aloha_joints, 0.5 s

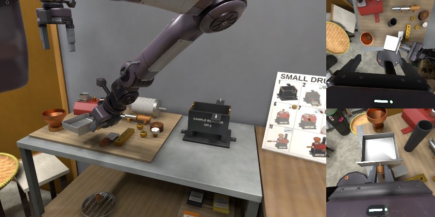R joints 84 26 -125 97 -12 2 -106, 446 65 90, 8 67 -74, 99 -12 -1, 19. L joints 138 39 -129 109 -73 32 152, 462 215 352, 0 0 -100, 0 -100 0, 110. Torso joints 835. Base. Camera -103 -448 439, 84 40 -36, 43 -90 2
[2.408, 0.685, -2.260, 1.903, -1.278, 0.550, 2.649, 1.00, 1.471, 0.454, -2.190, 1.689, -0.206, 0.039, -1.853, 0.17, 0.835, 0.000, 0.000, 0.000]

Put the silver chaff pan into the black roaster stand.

[2.412, 0.693, -2.261, 1.910, -1.279, 0.547, 2.647, 1.00, 1.471, 0.453, -2.189, 1.692, -0.206, 0.035, -1.851, 0.00, 0.835, 0.000, -0.001, -0.001]
